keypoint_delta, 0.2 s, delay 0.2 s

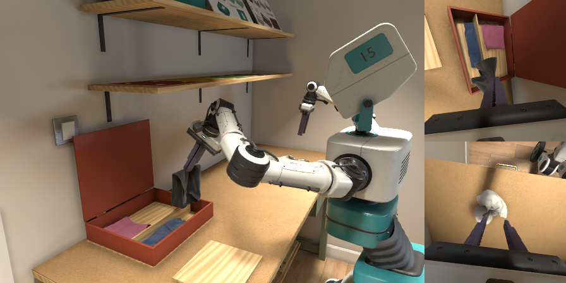R 499 375 1673, -15 98 9, -50 0 -87, 50. L -88 360 1045, -47 84 27, -73 -54 42, 3. Base. Camera 596, 0 25 97, 100 1 0

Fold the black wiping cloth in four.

R500500500 L500500500497498502504503499 B500500500
